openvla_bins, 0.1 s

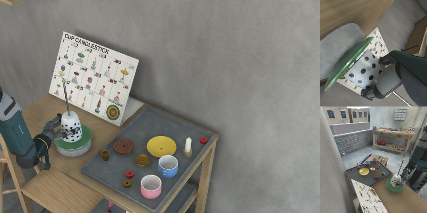R -341 68 1482, 85 -28 44, -52 -57 64, 64, tips 15 10 124, 21 94 127, 5 84 126. Base. Camera 1121, 3 -77 -64

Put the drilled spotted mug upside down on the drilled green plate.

127 131 131 128 128 129 130 128 128 128 128 129 127 128 128 128 128 128 128
